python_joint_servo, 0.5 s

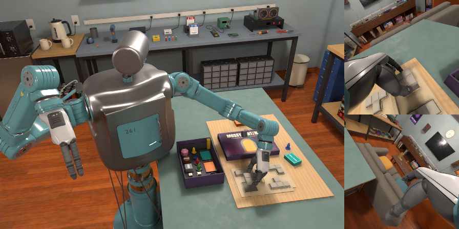R joints 114 45 -50 92 76 -115 38, 489 -287 474, 0 0 -100, 100 0 0, 96, tips 15 -12 123, 21 106 124, 4 106 125. L joints 31 49 -9 92 73 -80 -4, 493 351 71, -22 -25 -94, -93 35 12, 32, tips 15 -14 124, 15 -78 125, 6 -45 63. Torso joints 307. Base. Camera 1099 -266 958, -76 34 -56, 44 89 -6
right.servo_j([1.992, 0.791, -0.877, 1.605, 1.318, -2.005, 0.671])
right.gripper.move(0.096)
right.move_thumb(0.015, -0.012, 0.123)
right.move_index(0.021, 0.106, 0.124)
right.move_middle(0.004, 0.106, 0.125)
left.servo_j([0.541, 0.861, -0.165, 1.607, 1.277, -1.402, -0.067])
left.gripper.move(0.032)
left.move_thumb(0.015, -0.014, 0.124)
left.move_index(0.015, -0.078, 0.125)
left.move_middle(0.006, -0.045, 0.063)
torso.move(0.307)
base.move(0.000, 0.000, 0.000)

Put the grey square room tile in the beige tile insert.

left.servo_j([0.487, 0.850, -0.155, 1.610, 1.254, -1.345, -0.080])
left.gripper.move(0.017)
left.move_thumb(0.016, -0.027, 0.123)
left.move_index(0.017, -0.066, 0.124)
